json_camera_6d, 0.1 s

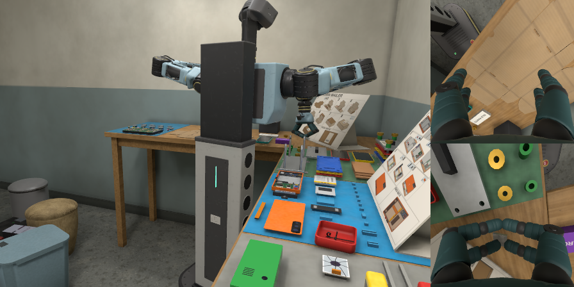R 446 -20 1449, 4 100 8, -82 -2 57, 0, tips 19 -6 108, 19 7 108, -19 10 108, -19 -10 107. L -9 -189 1664, -1 98 21, -42 -19 89, 112, tips 19 66 131, 19 -66 131, -19 -66 131, -19 66 131. Base. Camera 321, 1 -98 -21
{"right": {"position": [0.446, -0.020, 1.449], "rotation": [-0.571, 0.089, -0.816, -0.820, -0.016, 0.572], "gripper": 0.000, "thumb": [0.019, -0.006, 0.108], "index": [0.019, 0.007, 0.108], "middle": [-0.019, 0.010, 0.108], "ring": [-0.019, -0.010, 0.107]}, "left": {"position": [-0.009, -0.189, 1.664], "rotation": [-0.908, 0.077, -0.412, -0.419, -0.194, 0.887], "gripper": 0.112, "thumb": [0.019, 0.066, 0.131], "index": [0.019, -0.066, 0.131], "middle": [-0.019, -0.066, 0.131], "ring": [-0.019, 0.066, 0.131]}, "base": [0.000, 0.000, 0.000]}

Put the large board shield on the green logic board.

{"right": {"position": [0.454, 0.009, 1.455], "rotation": [-0.573, 0.096, -0.814, -0.818, -0.012, 0.574], "gripper": 0.000, "thumb": [0.019, -0.006, 0.107], "index": [0.019, 0.006, 0.107], "middle": [-0.019, 0.011, 0.107], "ring": [-0.019, -0.010, 0.107]}, "left": {"position": [-0.009, -0.189, 1.664], "rotation": [-0.908, 0.077, -0.412, -0.419, -0.196, 0.887], "gripper": 0.112, "thumb": [0.019, 0.066, 0.131], "index": [0.019, -0.066, 0.131], "middle": [-0.019, -0.066, 0.131], "ring": [-0.019, 0.066, 0.131]}, "base": [0.000, 0.000, 0.000]}
